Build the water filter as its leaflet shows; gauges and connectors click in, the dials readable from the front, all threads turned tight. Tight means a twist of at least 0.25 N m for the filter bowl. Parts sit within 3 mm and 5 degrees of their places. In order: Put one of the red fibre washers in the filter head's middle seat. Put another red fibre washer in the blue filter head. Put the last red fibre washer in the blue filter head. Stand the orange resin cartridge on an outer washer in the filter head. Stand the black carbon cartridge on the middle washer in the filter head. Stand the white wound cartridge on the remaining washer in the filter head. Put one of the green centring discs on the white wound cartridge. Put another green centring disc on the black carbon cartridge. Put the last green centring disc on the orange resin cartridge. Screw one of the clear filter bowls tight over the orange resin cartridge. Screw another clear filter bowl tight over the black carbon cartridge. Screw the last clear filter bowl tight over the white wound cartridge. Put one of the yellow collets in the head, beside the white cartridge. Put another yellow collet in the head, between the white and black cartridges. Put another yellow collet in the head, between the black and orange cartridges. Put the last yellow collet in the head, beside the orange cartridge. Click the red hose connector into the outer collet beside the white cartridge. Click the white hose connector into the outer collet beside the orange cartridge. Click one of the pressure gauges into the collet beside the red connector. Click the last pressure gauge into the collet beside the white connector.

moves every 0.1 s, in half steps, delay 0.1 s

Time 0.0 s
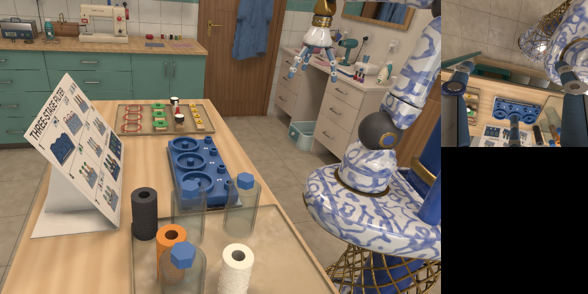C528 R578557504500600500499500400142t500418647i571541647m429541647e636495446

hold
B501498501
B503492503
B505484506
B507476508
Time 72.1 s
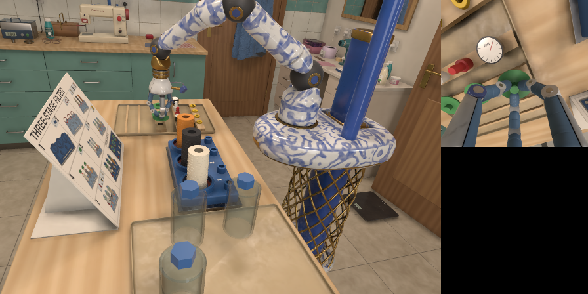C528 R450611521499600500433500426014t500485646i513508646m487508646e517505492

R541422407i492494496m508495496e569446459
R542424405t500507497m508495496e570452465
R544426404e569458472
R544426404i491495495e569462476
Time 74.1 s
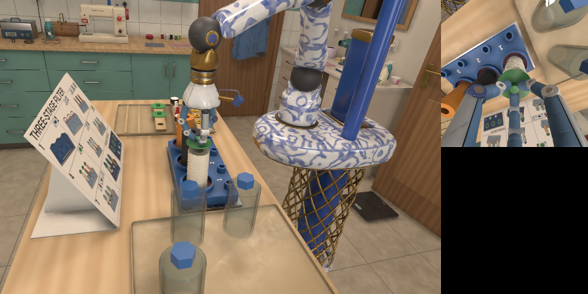C528 R492585424500600500433500426014t500485646i513507646m487508646e558493463

hold
R500500500
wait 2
R499500503
hold
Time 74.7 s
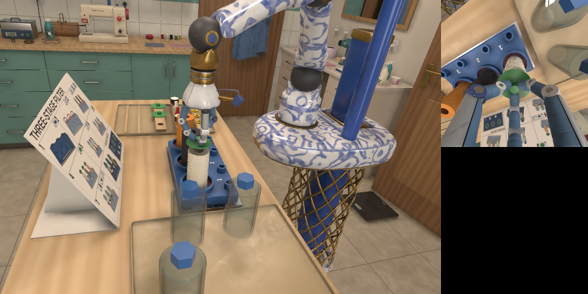C528 R492585424500600500433500426014t500485646i513507646m487507646e558493463

hold
hold
R504510498
R504520495
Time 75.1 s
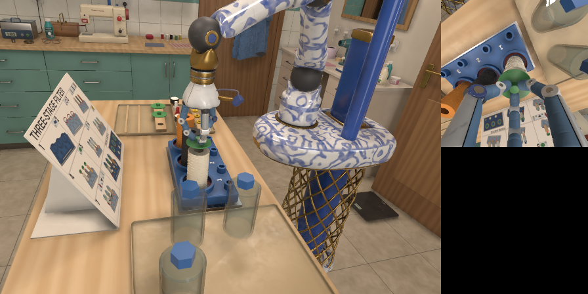C528 R492586424500600500433500426014t500485646i513507646m487507646e558493463

R503524496
R500522500
R501514502
hold
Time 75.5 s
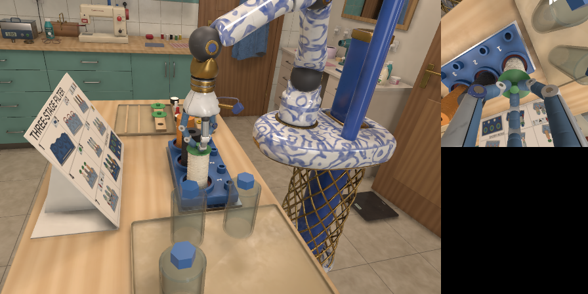C528 R493590424500600500433500426014t500485646i513507646m487507646e557494461

R500500500
hold
Rt500504498i496498498m503498498
Rt500501499i499499499m501499499
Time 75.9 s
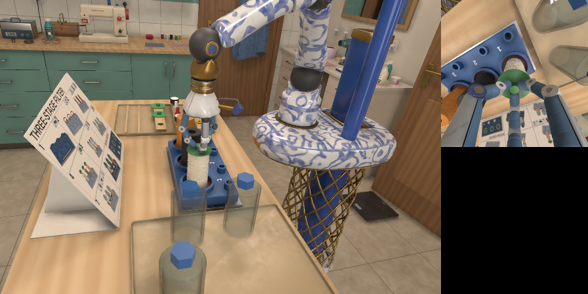C528 R493590424500600500433500426014t500485646i513508646m487508646e557494461

Rt500499500i501500500m499500500
Rt500499500i501500500m499501500
Rt500498500i502501500m498501500
Rt500497500i502501500m498501500
Rt500494500i504503500m496502500
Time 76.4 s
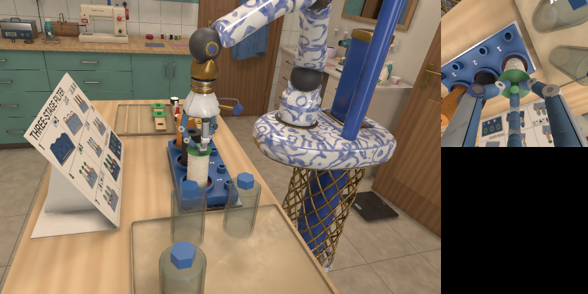C528 R493590424500600500433500426018t500483646i515508646m485509646e557494461

Rm496502500
Ri503502501m496502501
hold
R500496500
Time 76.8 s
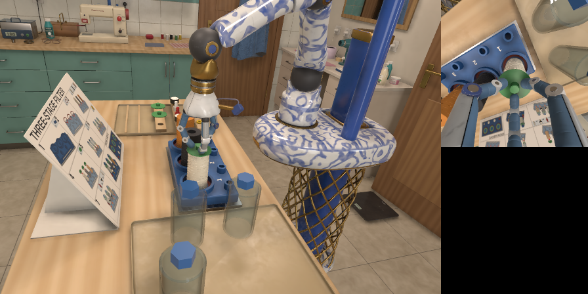C528 R493590424500600500433500426027t500478646i519511646m481511646e557494461

R499478503i501501500
R498462508
R488462532
R477472558
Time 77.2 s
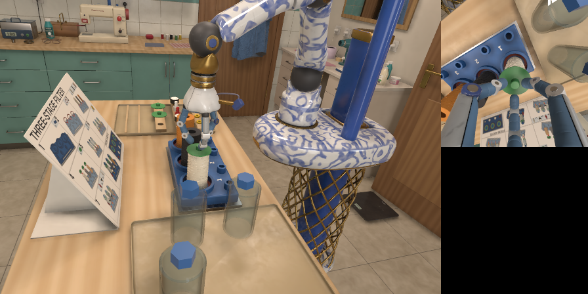C528 R492585425500600500433500426029t500478646i520512646m481511647e558492465

R467490586
R458502604e483486532
R453508611e478490527
R454510613e472494529
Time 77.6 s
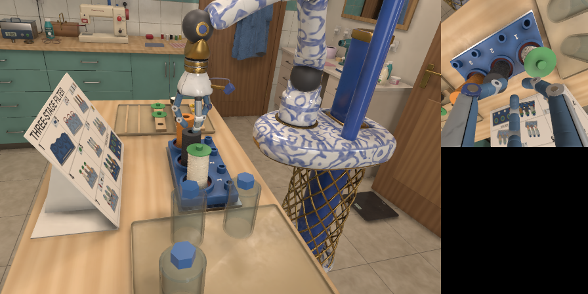C528 R484583444500600500433500426029t500478646i520512646m481511647e554488472

R454508613e470496530
R453508616e468500529
R454508613e464504526
R456510612e459508525
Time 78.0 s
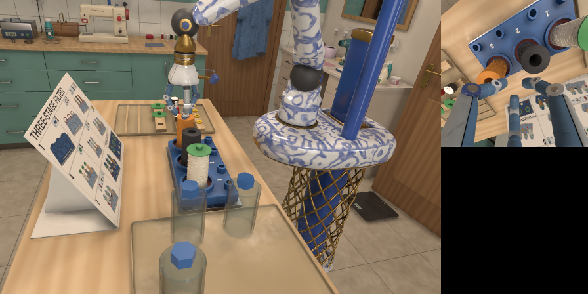C528 R475586469500600500433500426029t500478646i520512646m481511647e547488478

R455514611e456512524
R454520609e449516523
R456530608e443522524
R458540607e439528526
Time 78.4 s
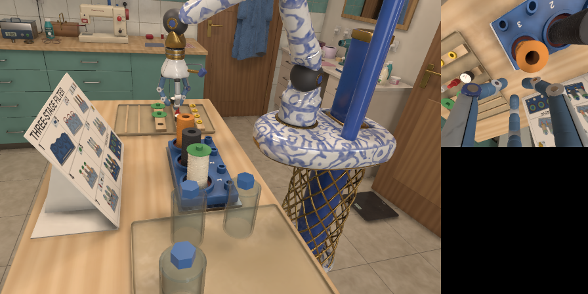C528 R465589493500600500433500426029t500478646i520512646m481511647e536492484

R457544605e437534531
R457544605e436538537
R458544607e436542541
R458544607
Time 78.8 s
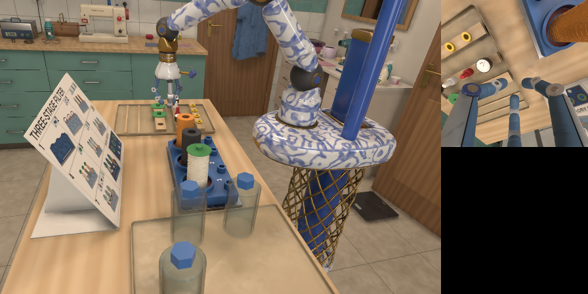C528 R456599516501600500433500426029t500478646i520512646m481511647e522500492

R457544605
R457544602
R460544599
R463542588
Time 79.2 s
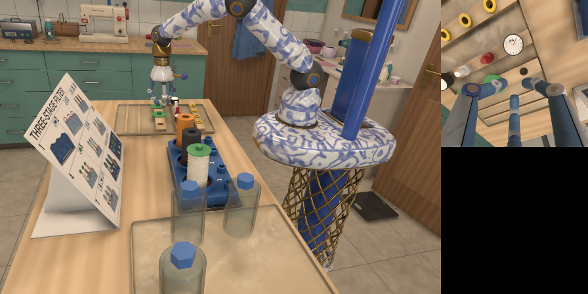C528 R447609539501600500433500426029t500478646i520512646m481511647e509512505

R473540560
R487536530
R494522510e489518501
hold
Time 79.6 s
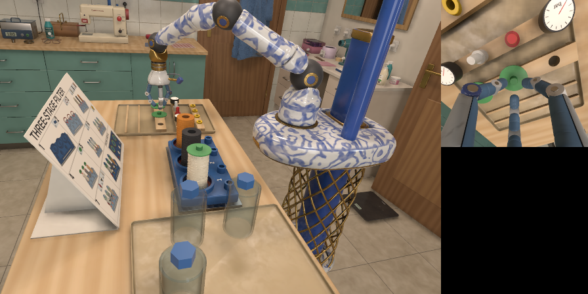C528 R443617550501600500433500426029t500478646i520512646m481511647e504519511

R499500498
hold
R500502500
R499512498
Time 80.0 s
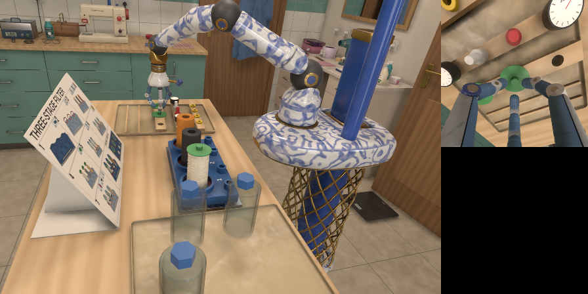C528 R442617550500600500433500426029t500478646i520512646m481511647e504519510

R499524498
R500528500
R500524500
R500512500
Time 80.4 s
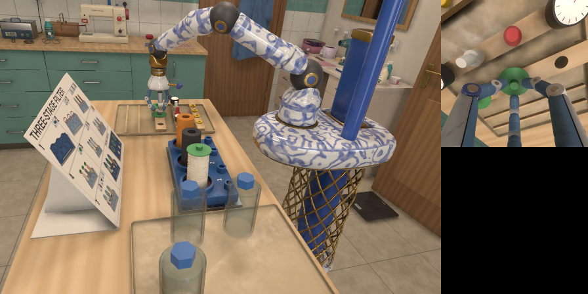C528 R442622550500600500433500426029t500478646i520512646m481511647e503522511

hold
hold
hold
Rt500504500i496498500m504498500
hold
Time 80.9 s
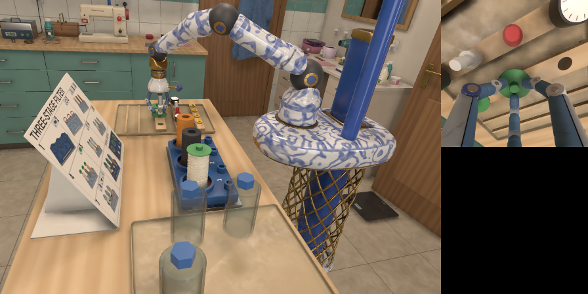C528 R442623550500600500433500426028t500478646i519511646m481511647e503522511

Rt500504500i496497500m504498500
Rt500504500i496497500m505497500
Rt500504500i496497500
Rt500501500i498499499m502499499
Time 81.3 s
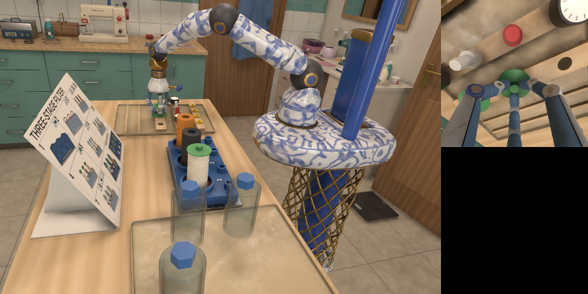C528 R442623550500600500433500426016t500484646i514508647m486508647e503522511

Rt500504498i494497497m506497497
Rt500507497i490494495m510494495
R500490500t500508497i490494495m510494495
R502474499t500507497
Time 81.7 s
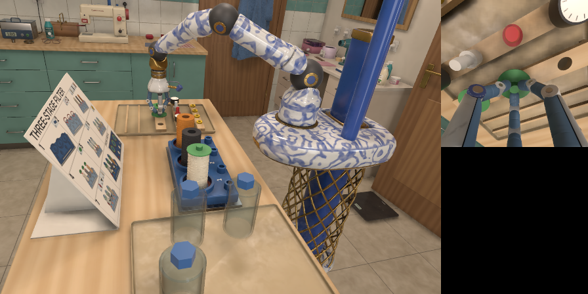C528 R442623550500600500433500426013t500485646i513507646m488507646e503522511

R508456485
R518440461
R528436435
R539440413
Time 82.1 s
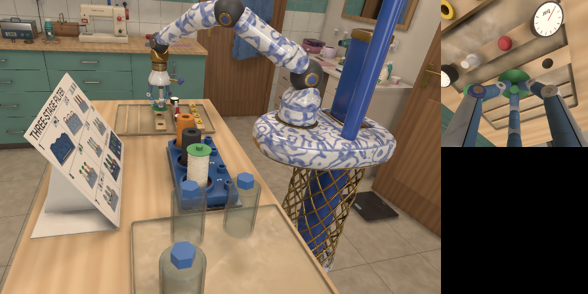C528 R446611542499600500433500426013t500485646i513507646m488507646e509512505

R544446401e554440437
R547448397e559446436
R544448397
R546446396
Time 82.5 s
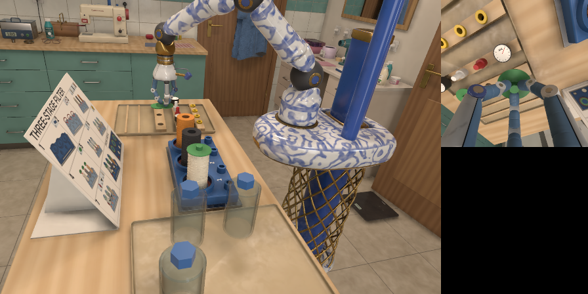C528 R455600521499600500433500426013t500485646i513507646m488507646e522499492

R545446398
R545448398
R547450397
R548454395e563474473
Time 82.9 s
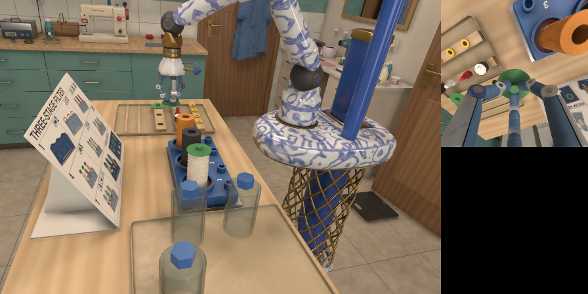C528 R464589499499600500433500426013t500485646i513507646m488507646e537490486

R547464393e558480473
R549478388e550486475
R549488389
R549492389
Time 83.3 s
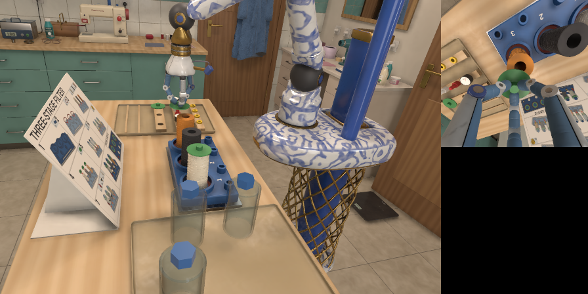C528 R475583475499600501433500426013t500485646i513507646m488507646e549486480

R548492390
R544494397
R535504418
R524518448
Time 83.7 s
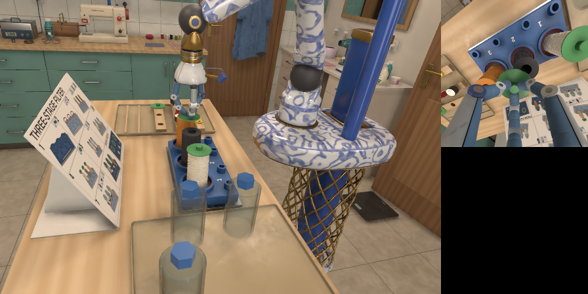C528 R484582454500600501433500426013t500485646i513507646m488507646e555486476

R512522475
R504512491
hold
hold
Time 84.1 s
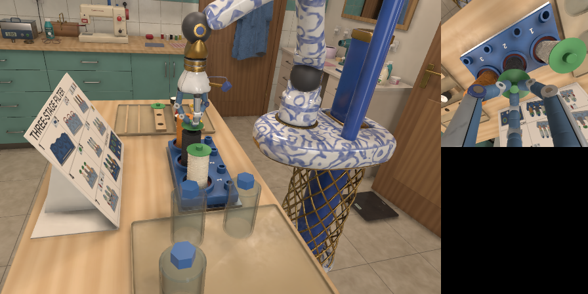C528 R486585450500600500433500426013t500485646i513507646m488507646e555487474

hold
hold
R500512500
R500524500e497508486
R500524500
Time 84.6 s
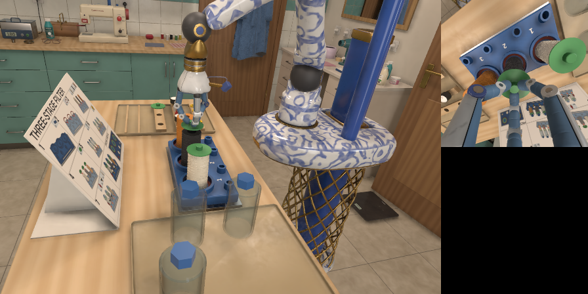C528 R486587450500600500433500426013t500485646i513507646m488507646e555488473

R500518500
R501510502
R500504500
hold
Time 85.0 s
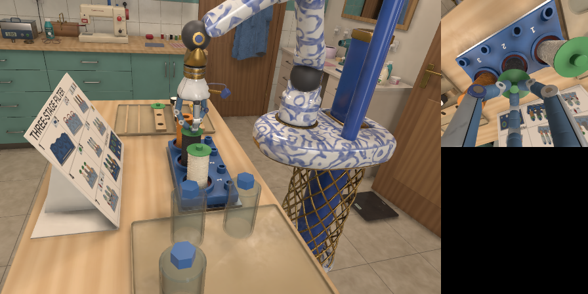C528 R485590450500600500433500426013t500485646i513507646m488507646e554489472

hold
Rt500506498i493496497m506496497
Rt500502499i498499499m502499499
Rt500499500i501500500m499500500
Rt500499500i501501500m499501500
Rt500498500i502501500m499501500
Rt500498500i502501500m498501500
Rt500495500i504502500m494503500
Ri504503500m494504500
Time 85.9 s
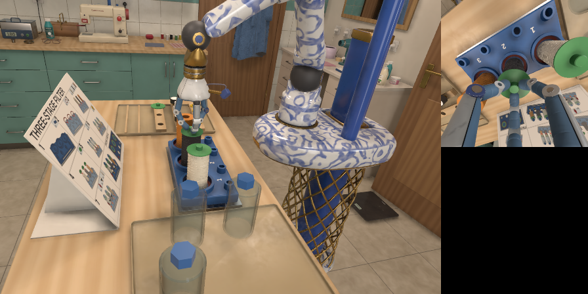C528 R485590450500600500433500426019t500482646i515509646m485508646e554489472

Rt500496500
Ri502502500
R501496502
R499476503
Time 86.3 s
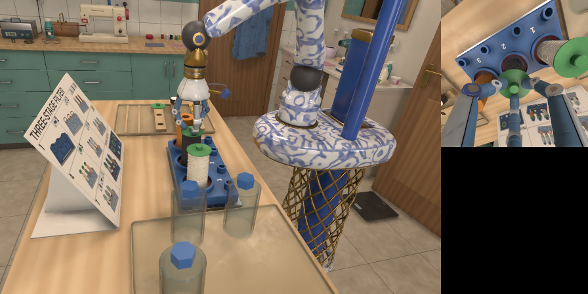C528 R485590450500600500433500426029t500477646i519511646m480512646e554488472

R496458509
R485464535
R472480567
R462498593
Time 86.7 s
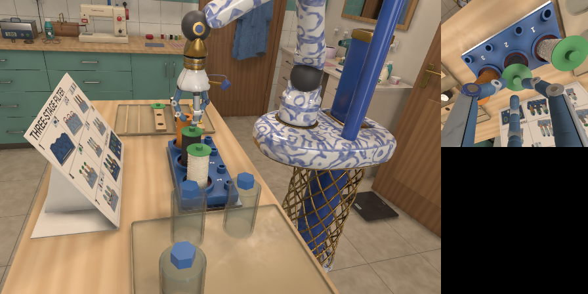C528 R483584455500600500433500426030t500477646i519512646m480512646e554486477

R455508611
R453514619e460508519
R453516619e456512515
R453520616e449516519
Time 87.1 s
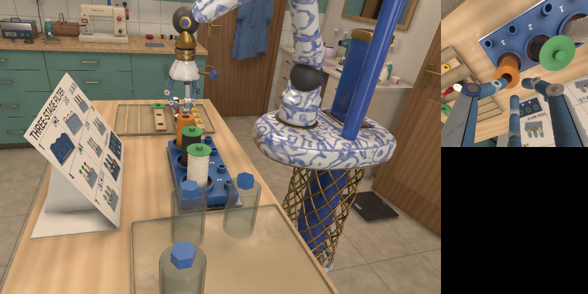C528 R474586479500600500433500426030t500477646i519512646m480512646e546487482

R453524616e444520523
R453530619e436526525
R453534616
R453536616
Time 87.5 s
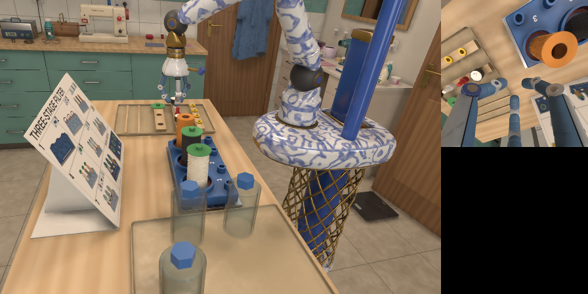C528 R464591504501600500433500426030t500477646i519512646m480512646e532493488

R452536614
R452536614
R453536611e436550550
R453536616e437558556
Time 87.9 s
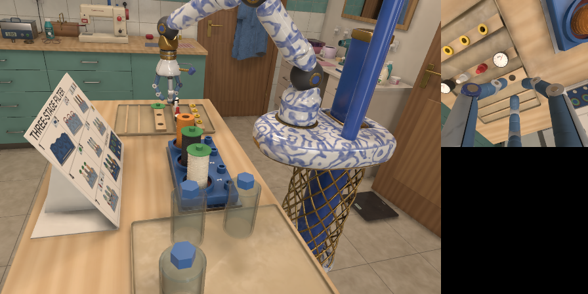C528 R454599529501600500433500426030t500477646i519512646m480512646e518502498

R452536614e442560565
R452536614e447566574
R453536611e453572577
R456536608
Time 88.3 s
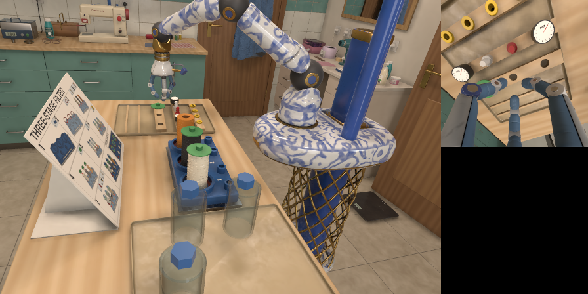C528 R444607554501600500433500426030t500477646i519512646m480512646e506517514

R459536597
R469538569
R482536535
R492520511
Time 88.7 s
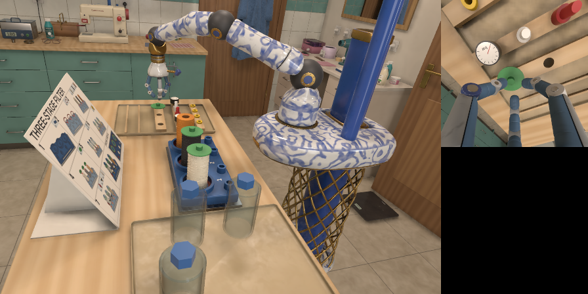C528 R437616572501600499433500426030t500477646i519512646m480512646e501532528

R496506502
hold
hold
hold
hold
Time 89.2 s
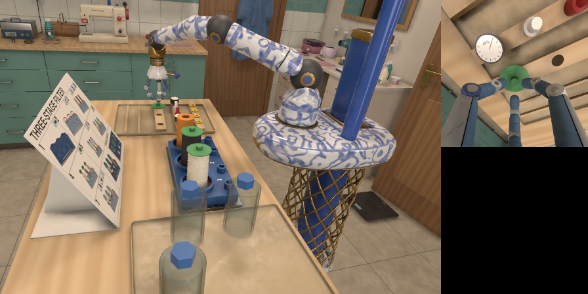C528 R437617573500600500433500426030t500477646i519512646m480512646e501532528

R500512500
R500526500
R500528500
R499522498
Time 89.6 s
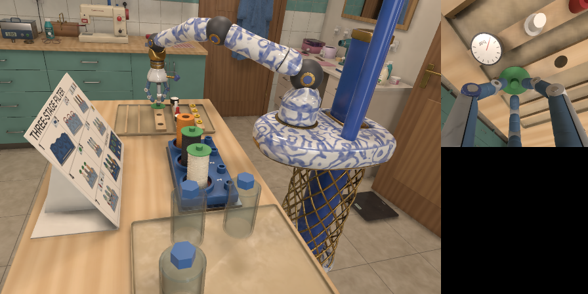C528 R437622573500600500433500426030t500477646i519512646m480512646e500534529

R499512498
hold
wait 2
Rt500504500i497498500m504498500
hold
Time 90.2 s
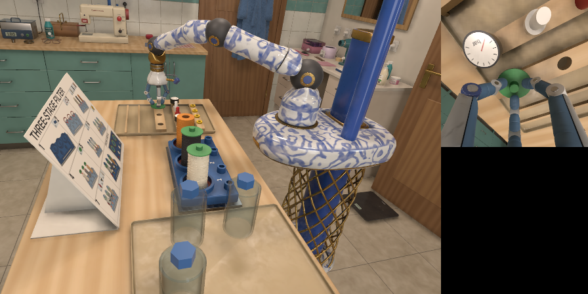C528 R436623573500600500433500426030t500477646i519512646m480512646e500535529

Rt500504500i497498500m504498500
Rt500504500i497498500m504497500
Rt500504500i497498500m504497500
Rt500504500i497498500
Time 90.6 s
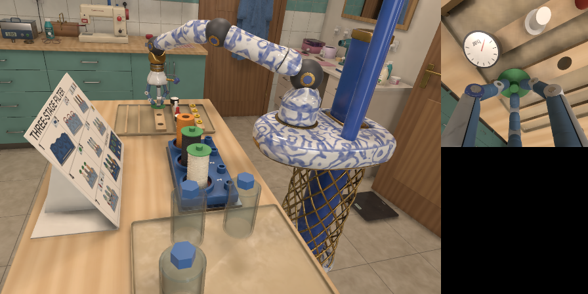C528 R436623573500600500433500426019t500483646i516509646m485509646e500535529

Rt500501499i498499499m502499499
R500500500t500504498i495497497m505497497
Rt500505497i493496496m506496496
hold
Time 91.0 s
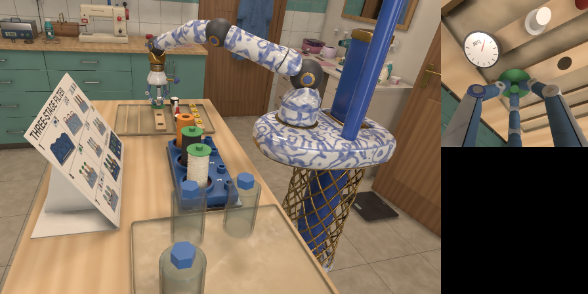C528 R436623573500600500433500426015t500484646i514508646m487507646e500535529

R500490500t500505498
R502470499m505497498
R508452482
R522442452
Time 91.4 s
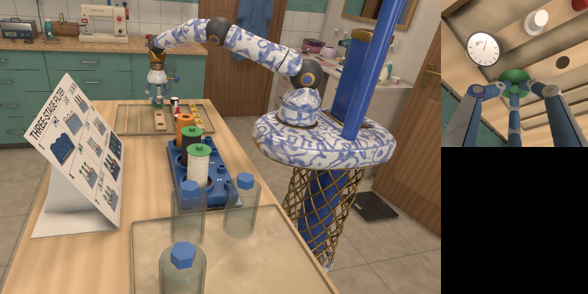C528 R437619573500600500433500426014t500485646i513508645m488507645e501531527

R534442420e524418426
R544450401t500506498i493495497m507496497
R549454389t500507497i492494496m508496496
R552456386m509495496
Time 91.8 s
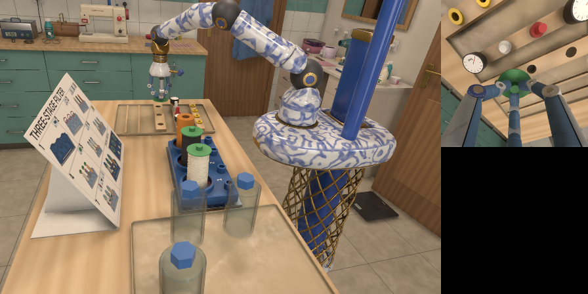C528 R444608555499600500433499426013t500485646i513508646m488507646e509512510

R551456384
R550456387i491494496e561444431
R550456387e563448436
R550456387e566452446
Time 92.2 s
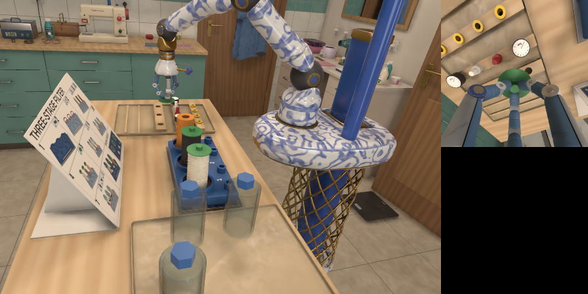C528 R455599531499600500433500426013t500485646i514508646m488507646e523498495

R552456386
R551456384
R551458384
R550460387
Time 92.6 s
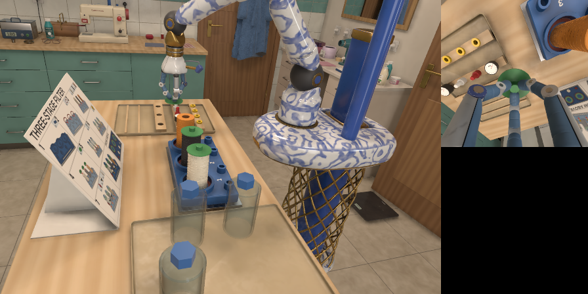C528 R465589506499600501433500426013t500485646i513508646m488507646e539489487

R549464389
R549472392e553484481
R540488410e537492480
R526510438
